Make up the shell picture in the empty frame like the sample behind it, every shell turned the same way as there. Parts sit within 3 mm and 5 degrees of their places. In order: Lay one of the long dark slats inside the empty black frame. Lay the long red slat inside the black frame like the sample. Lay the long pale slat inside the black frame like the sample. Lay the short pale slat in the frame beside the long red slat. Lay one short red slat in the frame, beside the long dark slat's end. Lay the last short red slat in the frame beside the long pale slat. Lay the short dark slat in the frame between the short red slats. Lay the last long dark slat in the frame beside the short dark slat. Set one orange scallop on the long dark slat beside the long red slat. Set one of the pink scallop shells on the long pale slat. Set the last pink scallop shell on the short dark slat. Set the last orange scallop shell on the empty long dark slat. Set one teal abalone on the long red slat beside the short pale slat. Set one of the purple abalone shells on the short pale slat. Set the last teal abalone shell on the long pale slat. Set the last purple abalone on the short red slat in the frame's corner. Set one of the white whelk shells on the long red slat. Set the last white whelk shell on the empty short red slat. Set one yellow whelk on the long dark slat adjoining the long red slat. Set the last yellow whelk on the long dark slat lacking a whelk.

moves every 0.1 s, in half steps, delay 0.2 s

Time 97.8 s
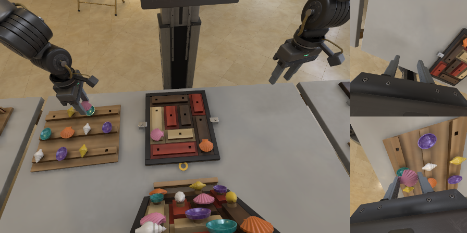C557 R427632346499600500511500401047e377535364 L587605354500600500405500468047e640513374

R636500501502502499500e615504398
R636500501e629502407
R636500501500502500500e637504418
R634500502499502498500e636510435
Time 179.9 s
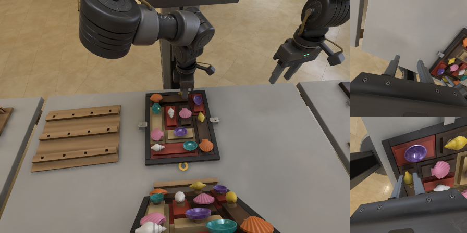C557 R512641368500600500507500400023e470546332 L587605354500600500405500468047e640513374

R498502501
R498494501
R499494498498500501500
R501496497497500499500
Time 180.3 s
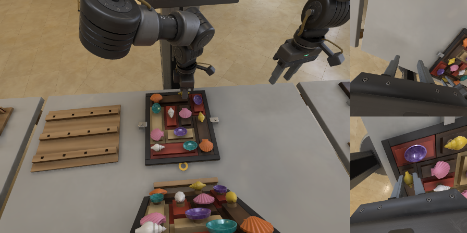C557 R512641368500600500507500400023e470546332 L587606354500600500405500468047e640513374

R502502499
R500508500
R500510500
R500510500
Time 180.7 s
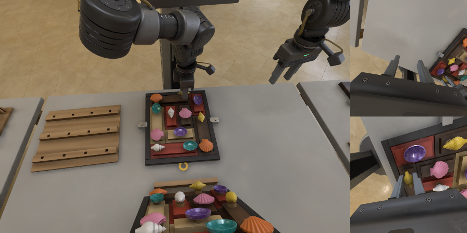C557 R512641368500600499507499400023e471546332 L587605354500600500405500468047e640513374

R500506500
hold
hold
R500504500
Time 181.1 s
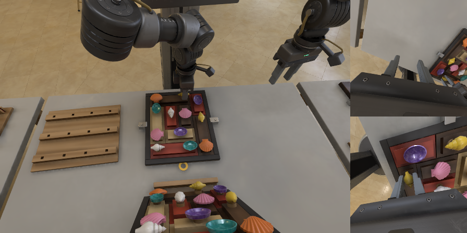C557 R512642368500600499507499400023e470547332 L587605354500600500405500468047e640513374

R500510500
hold
R500504500500500500510
R500502500500500500506
hold
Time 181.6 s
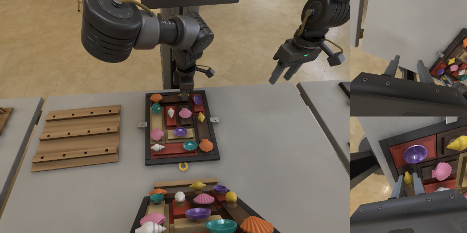C557 R512643368500600499507499400023e470548332 L587605354500600500405500468047e640513374

hold
R498496501
R499480503
R497458499
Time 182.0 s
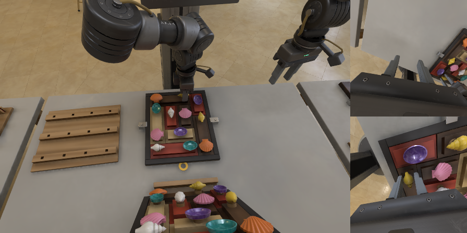C557 R512644368500600499507499400029e470549332 L587606354500600500405500468047e640513374

R483432491e485432490
R461414480500500500540e468394488
R427424468500500500540e424400488
R395444460501500502540e379428490
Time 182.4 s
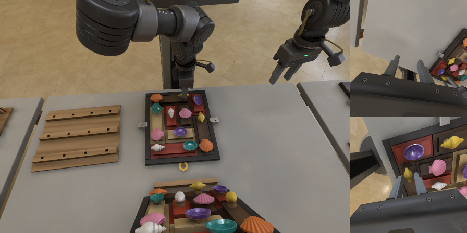C557 R509633367500600499507499400029e467535331 L588605354500600500405500468047e640512374

R376462460503500501540e350456499
R372468460502500499540
R372472464
R370470470501500502500
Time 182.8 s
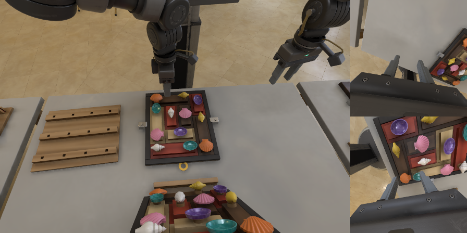C557 R488622358500600499507499400072e438523330 L587605354500600500405500468047e640512374

R370470477
R368470478e345476578
R374474484e361482588
R387476488e380492588
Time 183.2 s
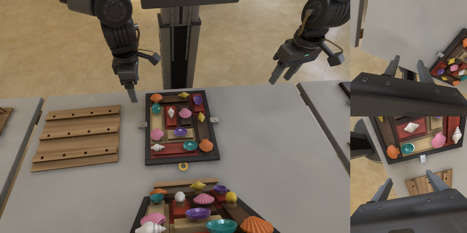C557 R464616353500600500507500400090e412520338 L587606354500600500405500468047e640513374

R413482492e411498573
R443488493
R472494495
hold
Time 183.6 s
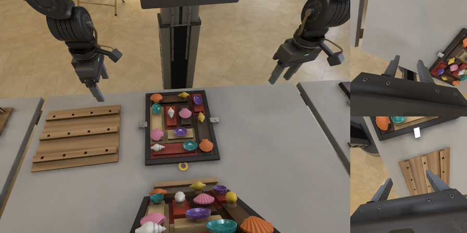C557 R439611350501600500507500400090e384518358 L587605354500600500405500468047e640512374

hold
hold
hold
hold
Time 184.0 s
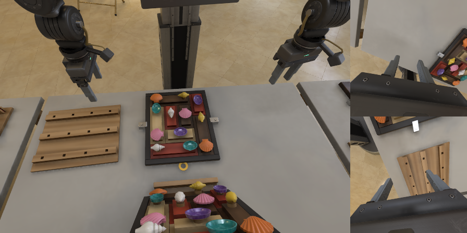C557 R437611349500600500507500400090e383518359 L587606354500600500405500468047e640512374

hold
hold
hold
hold
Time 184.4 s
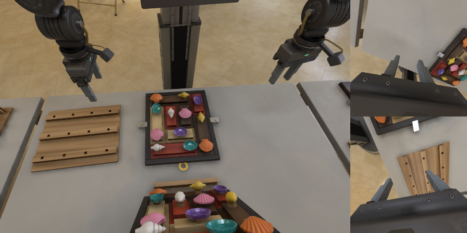C557 R437611349500600500507500400090e383518359 L587605354500600500405500468047e640512374

hold
hold
hold
hold
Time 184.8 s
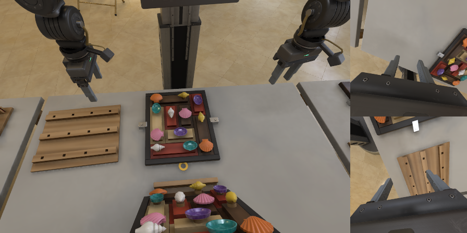C557 R437611349500600500507500400090e383518359 L587606354500600500405500468047e640512374

done
